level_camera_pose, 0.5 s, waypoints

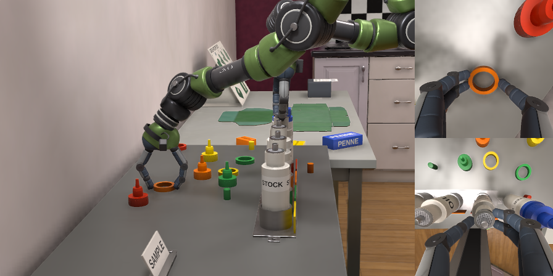R 174 309 1529, -5 100 4, 5 -4 100, 30, tips 0 -24 146, 12 23 147, -12 23 146. L -123 466 1474, 1 100 0, -100 1 -4, 48, tips 0 33 146, 12 -32 146, -12 -32 147. Base. Camera 483, -1 23 97, 100 3 0
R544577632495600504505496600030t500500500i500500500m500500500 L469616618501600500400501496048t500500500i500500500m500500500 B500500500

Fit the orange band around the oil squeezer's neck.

R544579632495600504505496600027t500502500i500499499m500498500 L469615618501600500400501496033t500496500i500502500m500503499
